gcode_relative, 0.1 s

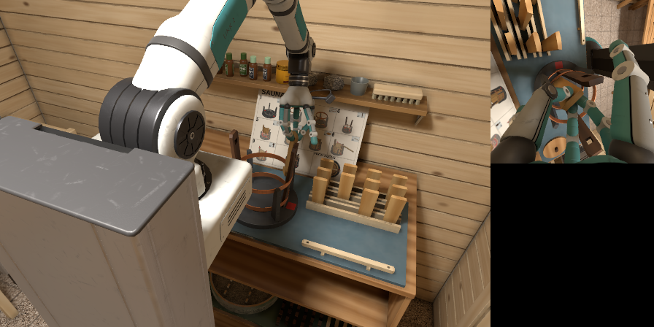R 577 -85 276, -42 -12 -90, -49 87 11, 7, tips 0 -11 146, 89 -29 146, 7 10 146, -6 10 146, -89 -29 145. Base. Camera -260 -273 819, 73 31 -61, 38 -92 -1

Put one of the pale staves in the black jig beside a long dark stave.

G91 G1 X-0.1 Y-0.1 Z-14.8 A-0.1 B0.2 C-0.3 S15.6
